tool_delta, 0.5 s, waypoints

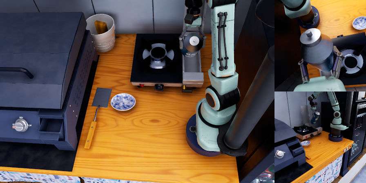R 143 665 640, 0 90 -43, -100 2 4, 64. Camera 909, -7 83 56, 100 9 0

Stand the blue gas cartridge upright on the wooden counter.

R646637577526547470490
